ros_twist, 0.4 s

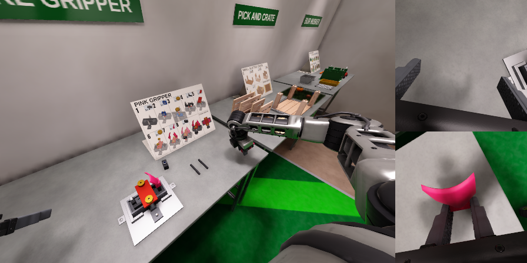R 432 -430 58, -1 -38 -93, -100 4 0, 25. L 410 296 176, 55 -20 -81, -34 -94 0, 110. Base. Camera 118 -37 525, 71 -34 -61, -43 -90 0

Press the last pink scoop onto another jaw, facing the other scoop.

right_twist: {linear: {x: 0.008, y: 0.046, z: 0.229}, angular: {x: 0.00, y: -0.01, z: 0.03}}
right_gripper: {position: 0.000}
left_twist: {linear: {x: 0.000, y: 0.000, z: 0.000}, angular: {x: 0.00, y: 0.00, z: 0.00}}
left_gripper: {position: 0.110}
cmd_vel: {linear: {x: 0.000, y: 0.000}, angular: {z: 0.000}}
